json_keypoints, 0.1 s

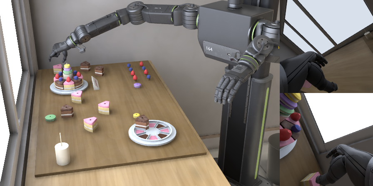R 510 -741 101, 10 -45 -89, 93 -28 24, 39, tips 12 4 104, 12 74 105, 5 36 62, -8 34 55, -18 33 50. L 543 329 272, 37 2 -93, -93 -5 -37, 60, tips 13 -3 105, 17 -76 105, 4 -75 105, -10 -76 102, -23 -77 91. Base. Camera 1438 951 803, -60 -68 -43, -74 67 -1
{"right": {"points": [499.0, -687.7, 207.5, 483.2, -733.3, 93.8, 537.8, -749.5, 107.9], "thumb": [12.2, 4.0, 104.4], "index": [12.5, 74.2, 105.4], "middle": [5.3, 36.5, 62.0], "ring": [-8.1, 33.8, 55.3], "little": [-17.7, 33.2, 50.1]}, "left": {"points": [498.7, 327.2, 383.1, 506.3, 327.5, 256.8, 580.3, 331.3, 286.6], "thumb": [12.8, -3.0, 104.6], "index": [17.5, -75.6, 105.3], "middle": [3.7, -75.4, 105.4], "ring": [-10.3, -76.1, 102.2], "little": [-22.9, -77.2, 90.6]}, "base": [0.0, 0.0, 0.000]}

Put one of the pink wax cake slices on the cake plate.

{"right": {"points": [483.0, -718.5, 185.4, 461.4, -763.7, 72.4, 513.8, -786.7, 87.1], "thumb": [12.3, 3.7, 104.4], "index": [12.5, 74.4, 105.4]}, "left": {"points": [498.7, 327.1, 383.1, 506.3, 327.3, 256.9, 580.3, 331.3, 286.6]}}
